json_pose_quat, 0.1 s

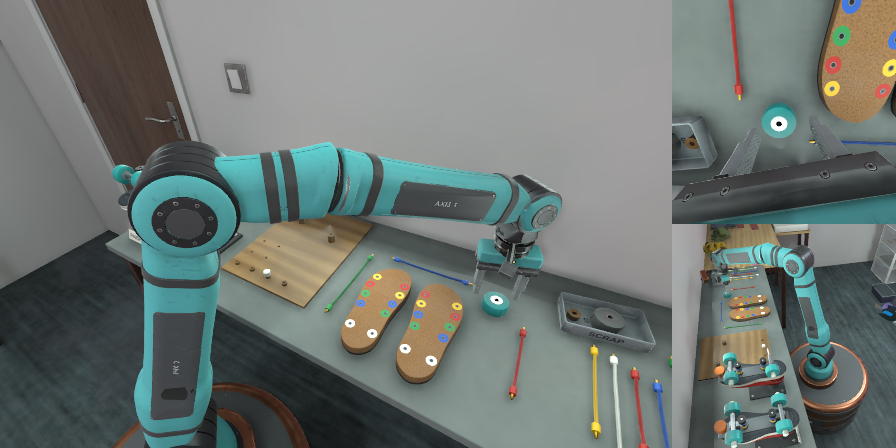R 490 -580 859, 0 0 -100, -11 99 0, 68. Camera -88 -463 1413, 74 33 -59, 37 -93 -5
{"arm": {"position": [0.490, -0.580, 0.859], "rotation": [0.001, -0.055, 0.998, 0.002], "gripper": 0.068}}

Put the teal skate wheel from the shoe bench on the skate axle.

{"arm": {"position": [0.491, -0.579, 0.856], "rotation": [0.001, -0.054, 0.999, 0.003]}}
